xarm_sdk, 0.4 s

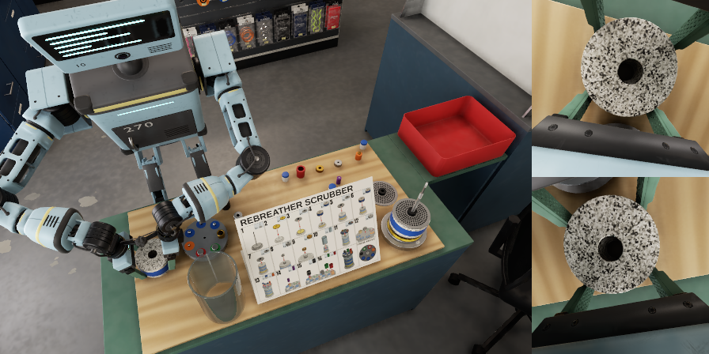R 459 -164 38, -1 23 -97, 100 1 -1, 89. L 459 -69 38, 0 -23 -97, -100 -1 0, 89. Base. Camera 1072 119 1084, -60 16 -78, 31 95 -5
right.set_servo_cartesian([459.4, -164.1, 38.5, -179.7, -13.4, 90.6])
right.set_gripper_position(685)
left.set_servo_cartesian([458.5, -69.2, 37.8, -180.0, -13.4, -89.4])
left.set_gripper_position(685)
base.move(0.0, 0.0, 0.0)

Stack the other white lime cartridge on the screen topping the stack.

right.set_servo_cartesian([463.8, -156.7, 109.0, -180.2, -13.8, 90.7])
right.set_gripper_position(654)
left.set_servo_cartesian([463.1, -68.8, 108.3, -180.0, -14.2, -89.4])
left.set_gripper_position(657)
base.move(0.1, 0.0, 0.0)
